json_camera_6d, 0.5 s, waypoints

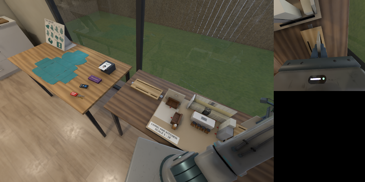R 742 189 658, 0 62 78, 66 -59 47, 8. Base. Camera 776, 0 -63 -78
{"arm": {"position": [0.742, 0.189, 0.658], "rotation": [-0.749, -0.518, 0.413, 0.663, -0.585, 0.468], "gripper": 0.008}, "base": [0.000, 0.000, 0.000]}

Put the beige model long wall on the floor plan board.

{"arm": {"position": [0.689, 0.145, 0.626], "rotation": [-0.149, -0.775, 0.614, 0.989, -0.114, 0.096], "gripper": 0.000}, "base": [0.000, 0.000, 0.000]}
